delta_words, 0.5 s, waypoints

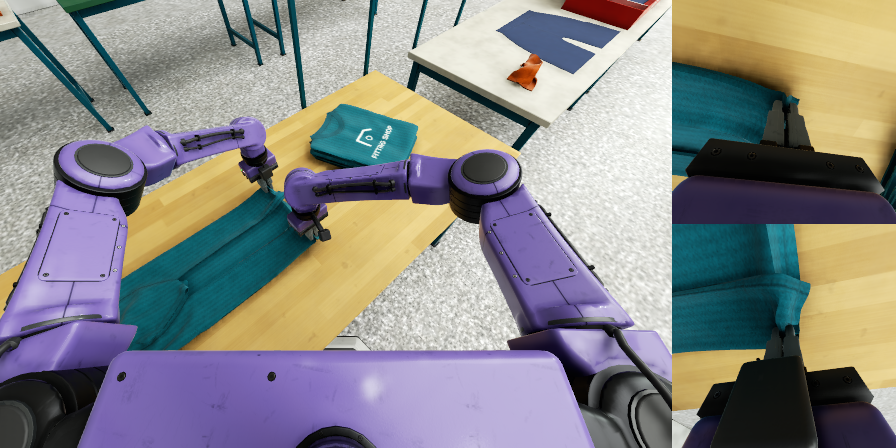R -71 642 339, 0 100 1, 74 -1 68, 6. L -223 641 509, 0 100 0, 74 0 67, 8. Base. Head 0 60. Camera 1489, 0 87 50, 100 0 0

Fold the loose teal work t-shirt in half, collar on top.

R right 2 up 14 away 3 tipaway 0 open 1 L right 1 up 14 away 1 tipaway 0 close 1 B500500500
